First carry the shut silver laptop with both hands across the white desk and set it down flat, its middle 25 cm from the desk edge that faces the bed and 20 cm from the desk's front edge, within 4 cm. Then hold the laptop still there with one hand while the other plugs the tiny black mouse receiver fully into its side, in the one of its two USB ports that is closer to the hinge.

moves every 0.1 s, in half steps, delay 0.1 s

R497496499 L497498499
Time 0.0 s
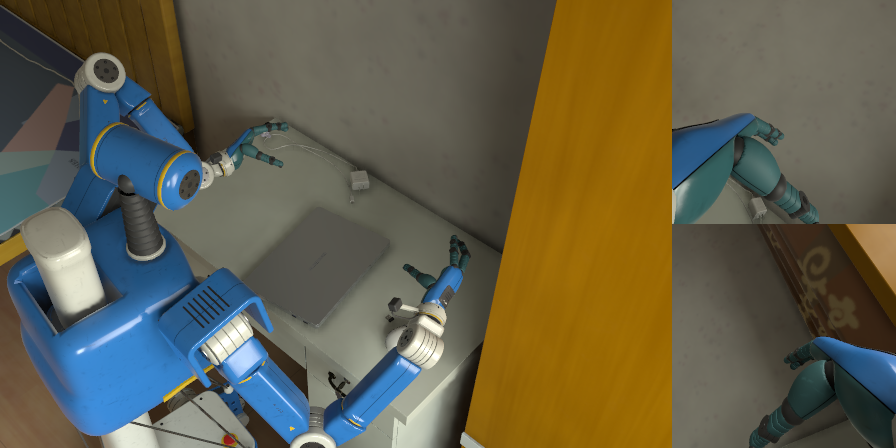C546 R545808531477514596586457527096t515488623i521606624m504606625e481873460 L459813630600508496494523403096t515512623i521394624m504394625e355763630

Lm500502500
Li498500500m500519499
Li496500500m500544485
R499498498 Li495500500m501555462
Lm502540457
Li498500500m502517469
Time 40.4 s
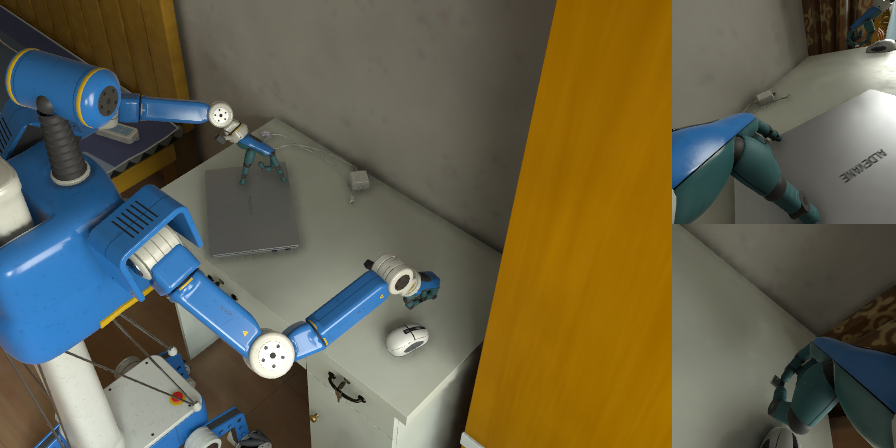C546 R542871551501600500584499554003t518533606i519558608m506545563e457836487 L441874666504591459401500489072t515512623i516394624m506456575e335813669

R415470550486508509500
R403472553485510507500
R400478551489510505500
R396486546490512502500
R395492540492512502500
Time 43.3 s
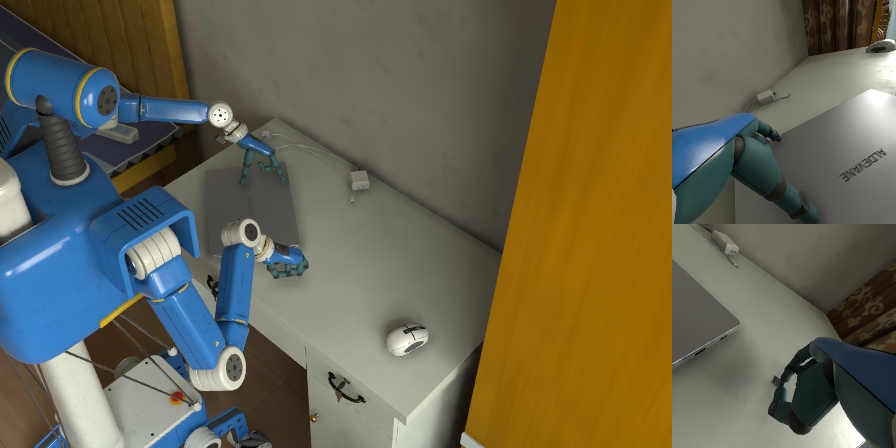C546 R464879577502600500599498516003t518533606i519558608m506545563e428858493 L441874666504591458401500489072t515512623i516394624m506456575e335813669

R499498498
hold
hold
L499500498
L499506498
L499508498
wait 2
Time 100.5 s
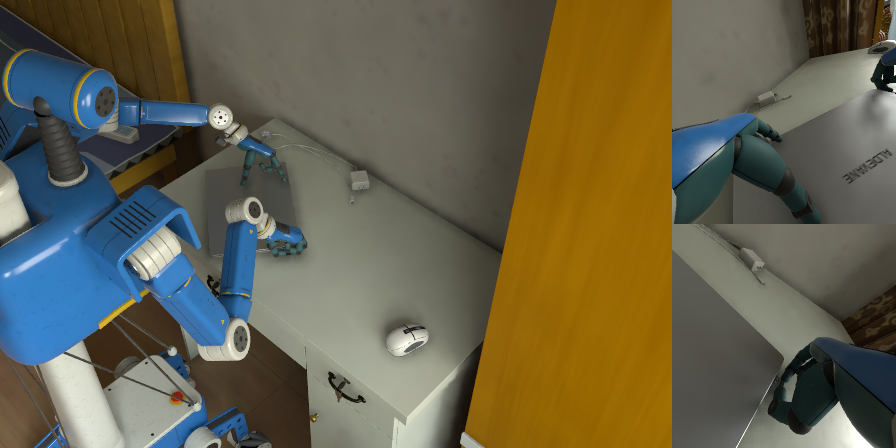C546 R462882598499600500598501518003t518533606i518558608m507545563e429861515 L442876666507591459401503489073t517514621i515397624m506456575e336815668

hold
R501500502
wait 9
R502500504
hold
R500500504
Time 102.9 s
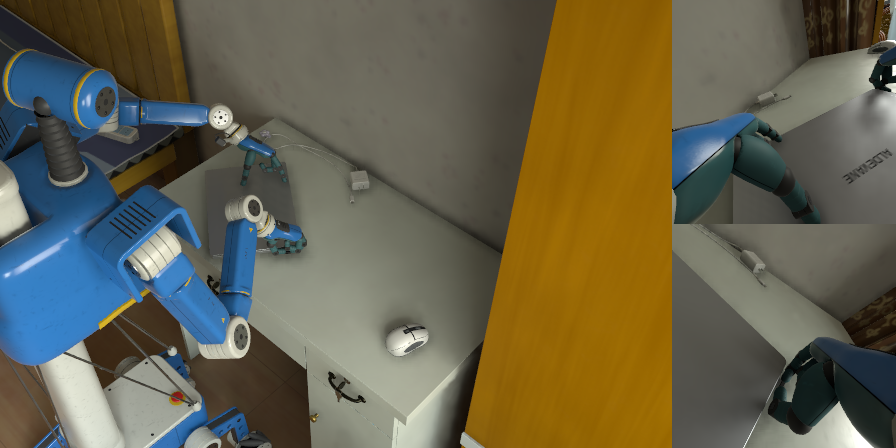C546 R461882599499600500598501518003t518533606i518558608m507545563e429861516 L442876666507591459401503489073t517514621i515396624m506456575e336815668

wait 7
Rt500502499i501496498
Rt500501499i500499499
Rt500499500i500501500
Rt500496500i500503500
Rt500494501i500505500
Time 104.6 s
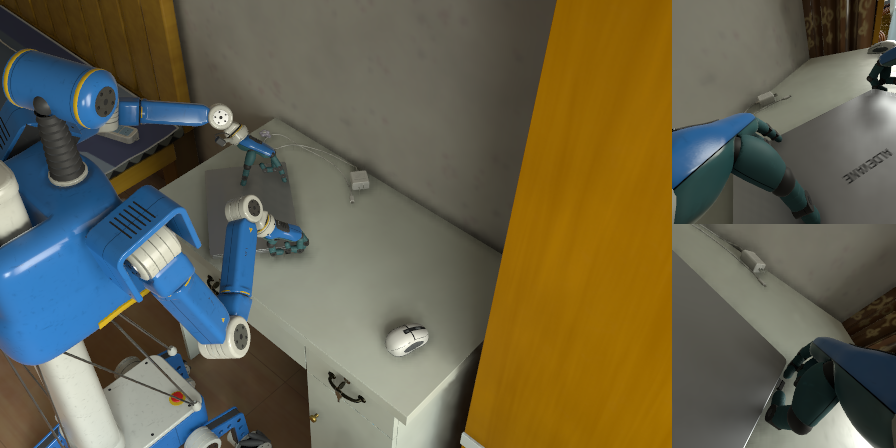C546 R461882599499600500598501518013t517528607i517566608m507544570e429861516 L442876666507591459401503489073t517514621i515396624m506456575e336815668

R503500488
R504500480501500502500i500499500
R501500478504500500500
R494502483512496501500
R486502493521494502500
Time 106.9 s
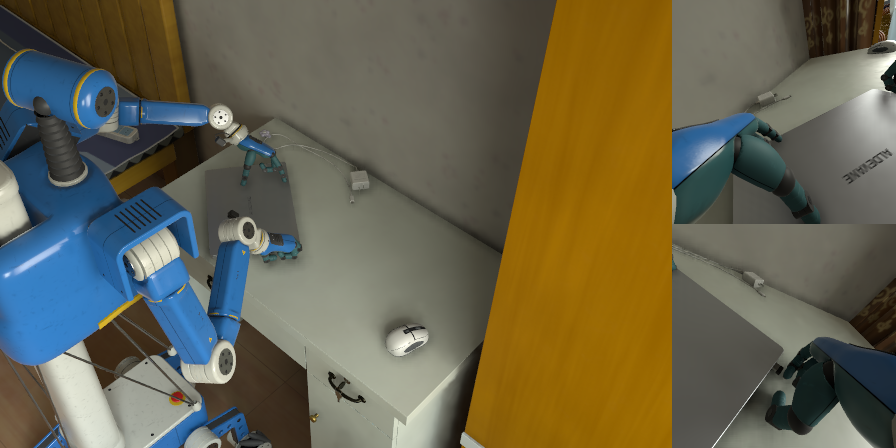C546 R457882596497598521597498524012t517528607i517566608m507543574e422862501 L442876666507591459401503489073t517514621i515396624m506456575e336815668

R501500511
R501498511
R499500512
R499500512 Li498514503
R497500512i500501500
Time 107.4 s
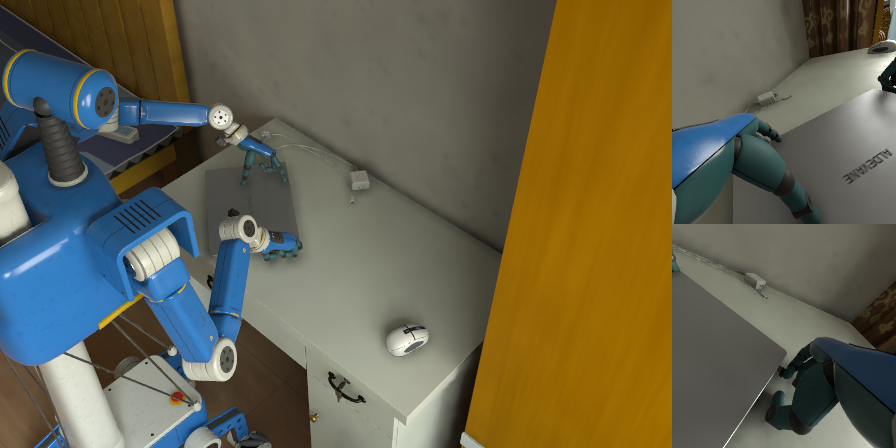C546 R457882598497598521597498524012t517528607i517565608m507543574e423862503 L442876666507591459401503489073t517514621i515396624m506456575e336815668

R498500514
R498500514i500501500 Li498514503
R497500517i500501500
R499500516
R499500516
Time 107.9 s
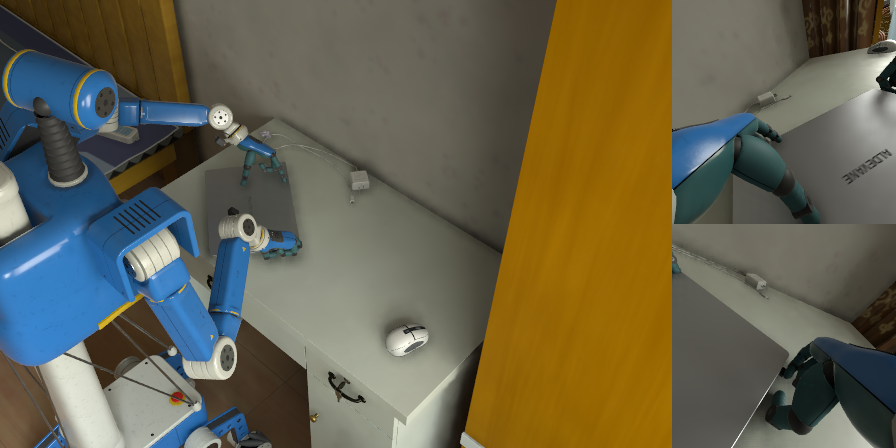C546 R457883599497598521597498524012t517528607i517566607m507543574e423862504 L442876666507591459401503489073t516514621i515397624m506456575e336815668

R498500514
R497498517 Li499514503
hold
R498498519
R500500504500500500500i500501501 Lt501492503
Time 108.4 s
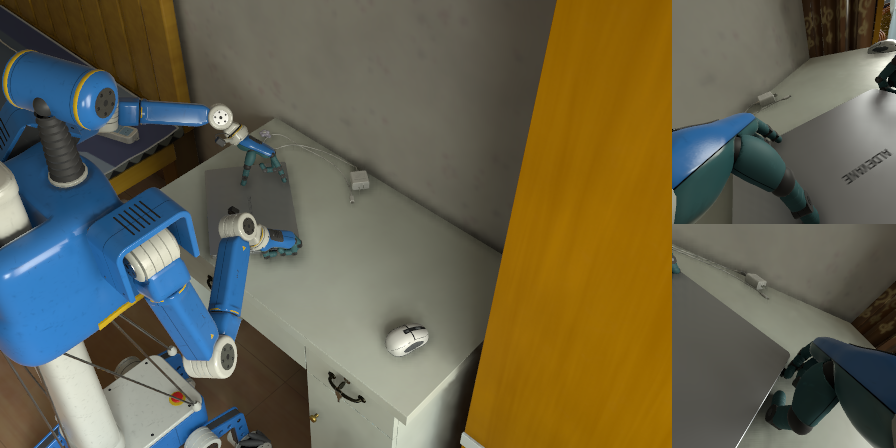C546 R457883599497598521597498524012t517528607i517566607m507543574e423862505 L442876666507591459401503489073t516514621i514397624m506456575e336815668

R500500504500498500500
Ri500501501 Lt497492503
hold
Ri500501501 Li499513503
hold
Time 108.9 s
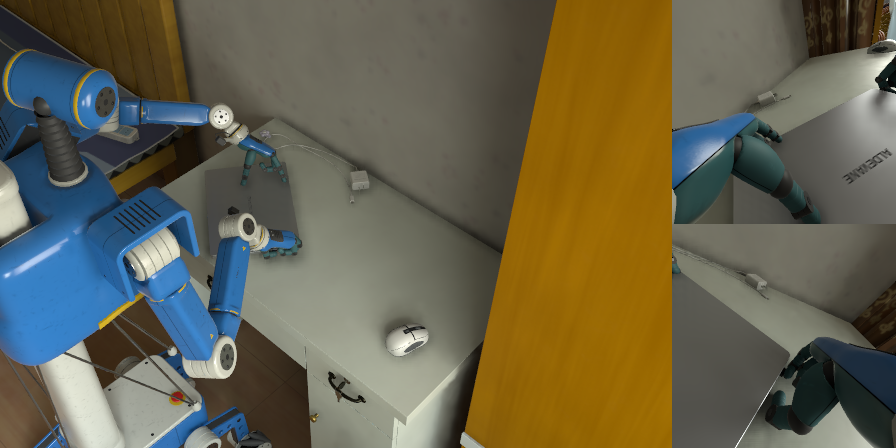C546 R457883599497598521597498524012t517528607i517566608m507543574e422862505 L442875666506591459401502489073t516514622i515397625m506456575e336815669

hold
Lt496491502
R499498503t499493500i499508501 Lt497492501
R500496491500498500500t498486506i498523509 Lt496492501
R503486479t499483514i497535516 L489528496
R507456468t500482516i500527513 L491516495
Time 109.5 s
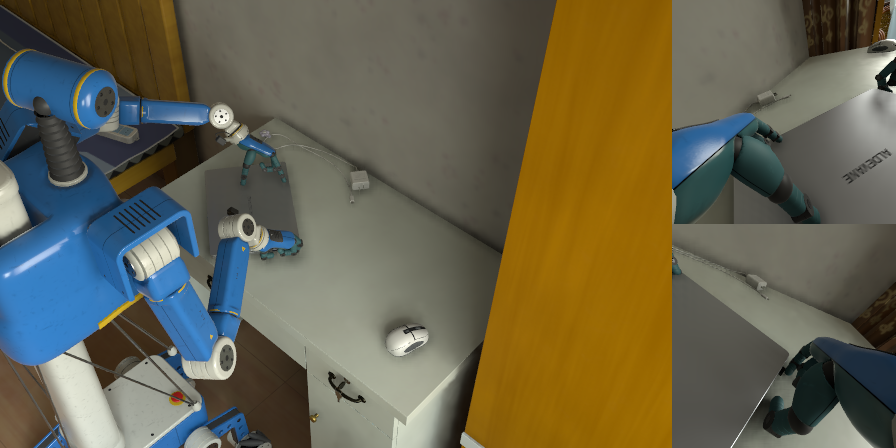C546 R457880598498598522597497525035t516515614i515586619m507543574e423862503 L441875666506591459401501489072t516513622i515397625m506456575e337815669

R508434461502500499500t502488511i501512507 L491498495t497494501
R507410468511500495500t501494504i501494502 L489464494
R502402475518500492500t500499501i500490501e509492481 L480428490t497498501
R496412482522500490500t499499500e508492483 L470404483t499503501i500496499
R498426486519500489500t498499500i499497500 L461410478t500504500i501487497
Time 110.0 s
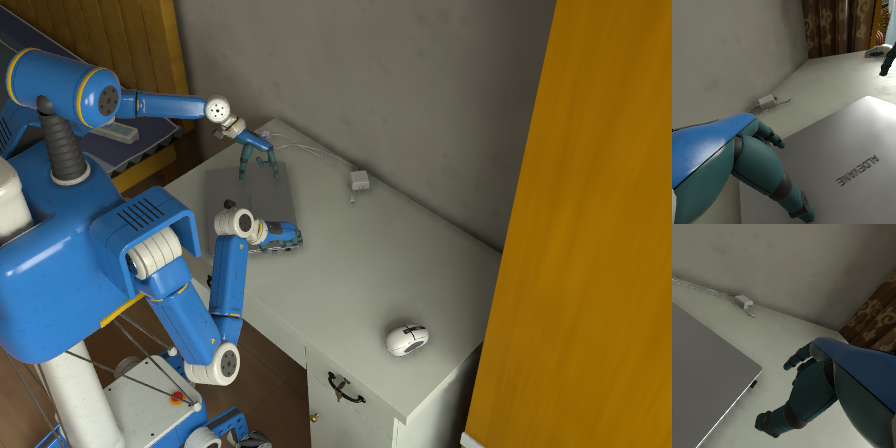C546 R458861591502595531596490524049t517504625i516592626m507543574e424860498 L438864664505591459401500489062t512509623i514408627m506456575e331808672

R498454490512500492500 L468440484t500503500i501487497
R500474496 L481464491t503501500i501492498
R499488498504500498500 L489480494i500497499
R493484510506496499500e429526537 L490480493
R492480510508496498500e343542584 L490480493
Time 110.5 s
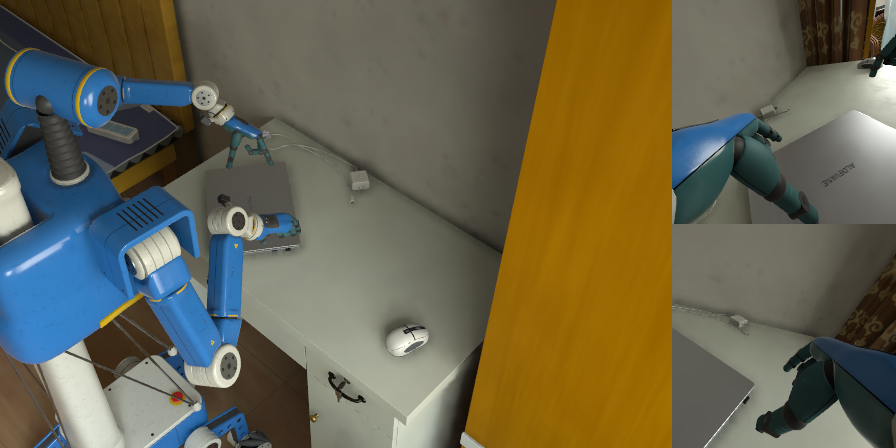C546 R458854591505592538596485524049t515503625i515591626m507543574e421862499 L433855662504591459401500489072t515512623i515395624m506456575e325803674

R497486499504500498500e288534622 L488478492
R504496485499504498500e329506601 L487478495
R503502488497504499500e412494554 L486474493
L490478492
L495486494
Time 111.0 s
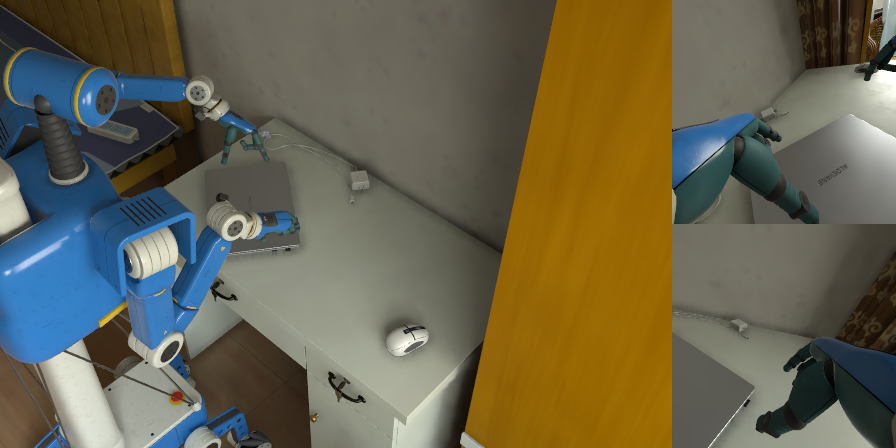C546 R458853591506592539596484523049t515503624i515591626m507543574e389865517 L430850661505591458401500489072t515512623i515395624m506456575e322800674

hold
L501496497
hold
hold
hold
hold
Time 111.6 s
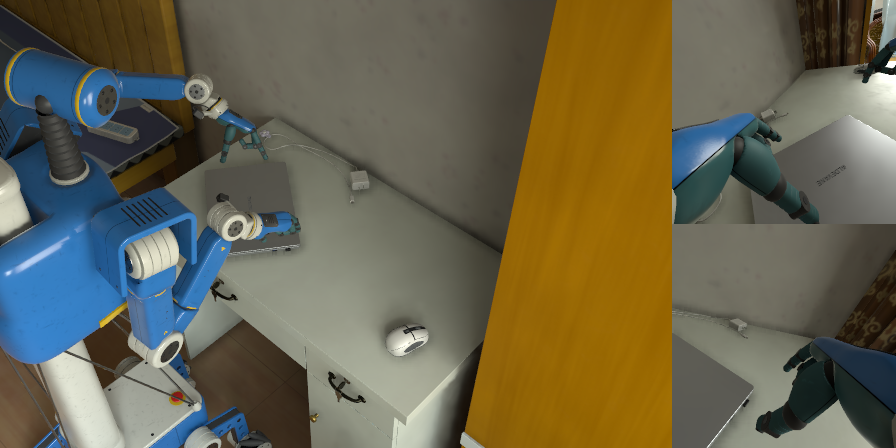C546 R458853590506592539596484523049t515503624i515591626m507543574e389865517 L430849661504591458401500489072t515512623i515395624m506456575e322800674

hold
L500498496
hold
L500498496
L501498497
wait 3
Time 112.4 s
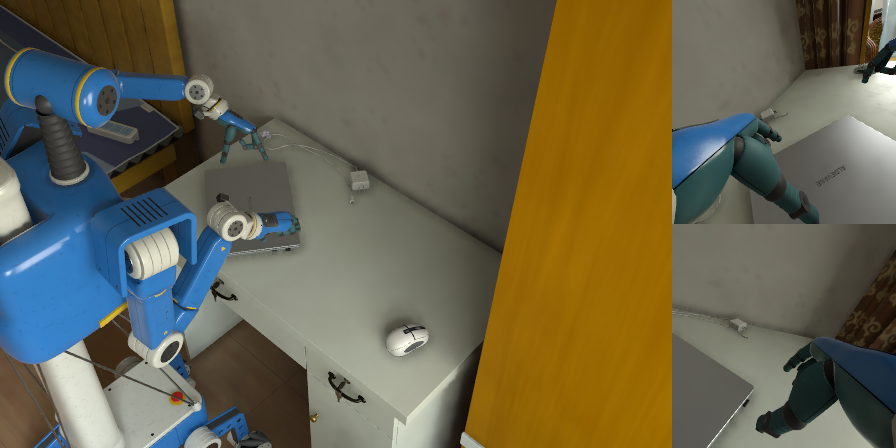C546 R458853590506592539596484523049t515503624i515591626m507543574e389865517 L430849660504591458401500490072t515512623i515395624m506456575e322800674

hold
hold
hold
hold
hold
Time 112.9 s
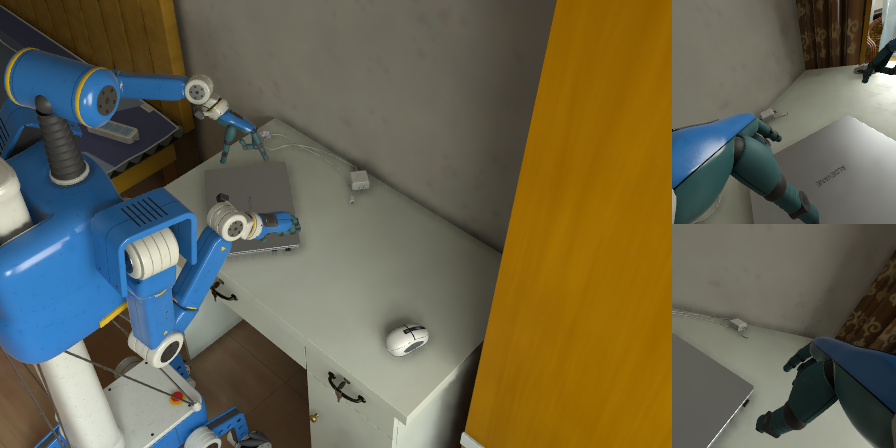C546 R458853590506592539596484523049t515503624i515591626m507543574e389865517 L430849660504591458401500490072t515512623i515395624m506456575e322800674

done
